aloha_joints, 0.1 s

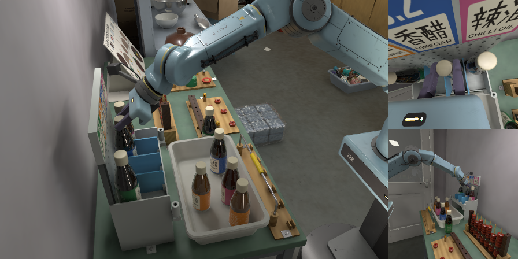R joints 26 55 37 65 135 -26 31, 844 -105 286, 75 -1 -66, -1 -100 0, 27. Torso joints 574. Base. Camera 781 545 726, -15 -78 -61, -98 20 -2
[0.458, 0.959, 0.647, 1.129, 2.359, -0.453, 0.549, 0.38, 0.574, 0.000, 0.000, 0.000]

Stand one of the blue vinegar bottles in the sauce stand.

[0.458, 0.959, 0.647, 1.129, 2.359, -0.453, 0.549, 0.58, 0.574, 0.000, 0.000, 0.000]
